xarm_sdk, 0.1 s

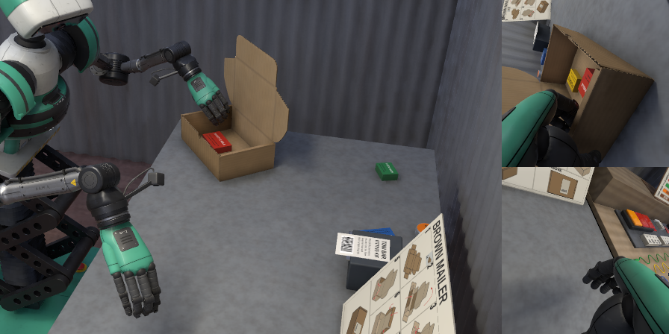R 571 -581 905, 0 1 -100, 71 -70 -1, 75, tips 15 2 125, 21 92 126, 4 92 125, -13 92 121, -28 93 107. L 512 259 830, 43 27 -86, -51 86 1, 29, tips 16 -25 124, 21 -69 125, 3 -68 125, -12 -69 121, -28 -70 109. Base. Camera 899 -1416 1727, -14 84 -53, 98 19 4
right.set_servo_cartesian([570.8, -581.4, 905.3, -179.3, -0.4, 45.3])
right.set_gripper_position(666)
right.move_thumb(15.0, 1.7, 124.7)
right.move_index(21.0, 92.1, 125.9)
right.move_middle(3.9, 91.7, 125.2)
right.move_ring(-12.9, 92.3, 121.5)
right.move_little(-28.0, 93.5, 107.5)
left.set_servo_cartesian([512.3, 258.9, 830.0, 179.1, 30.1, -149.8])
left.set_gripper_position(255)
left.move_thumb(15.6, -24.6, 124.5)
left.move_index(20.7, -68.7, 125.3)
left.move_middle(3.5, -68.1, 125.1)
left.move_ring(-12.4, -68.9, 121.3)
left.move_little(-27.6, -70.0, 109.2)
base.move(0.0, 0.0, 0.0)

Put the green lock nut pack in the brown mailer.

right.set_servo_cartesian([570.8, -581.5, 905.2, -179.3, -0.4, 45.3])
right.set_gripper_position(668)
right.move_thumb(15.0, 1.6, 124.6)
right.move_index(21.0, 92.2, 125.8)
right.move_middle(3.9, 91.9, 125.2)
right.move_ring(-12.9, 92.5, 121.5)
right.move_little(-28.0, 93.6, 107.4)
left.set_servo_cartesian([511.1, 258.3, 837.6, 179.1, 30.1, -149.8])
left.set_gripper_position(297)
left.move_thumb(14.6, -20.6, 124.5)
left.move_index(20.7, -72.7, 125.3)
left.move_middle(3.5, -73.1, 125.1)
left.move_ring(-12.4, -73.9, 121.3)
left.move_little(-27.6, -75.0, 109.2)
base.move(-0.2, 0.0, 0.0)
